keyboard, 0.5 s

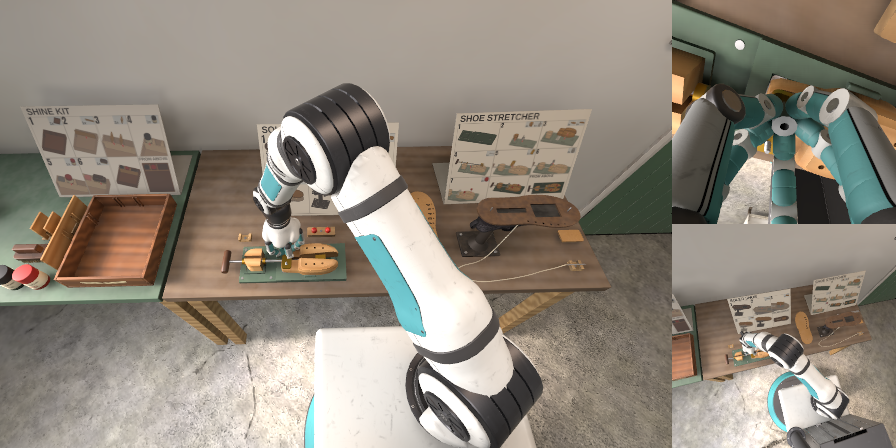R -144 848 457, 0 100 0, 85 0 -53, 15, tips 0 -15 146, 15 -4 147, 9 13 147, -9 12 147, -14 -5 147. Base. Camera 917, 0 84 54, 100 0 0

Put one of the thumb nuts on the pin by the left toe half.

> q49 z7 thumb 0 -5 1 index 7 -2 1 middle 5 5 1 ring -4 6 1 little -7 -2 2
